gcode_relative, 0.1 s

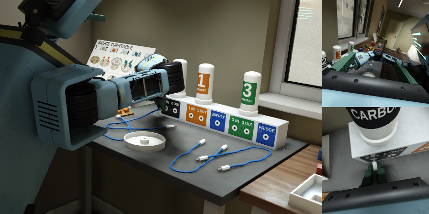R 721 -84 50, 55 -5 -83, -13 -99 -2, 13. L 431 50 413, 8 -99 -7, -100 -8 3, 110. Camera -562 -910 467, 81 52 -26, 56 -83 6

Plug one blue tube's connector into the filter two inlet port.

T1 G91 G1 X1.5 Y0.0 Z-0.3 A0.0 B0.0 C0.0 S0.0
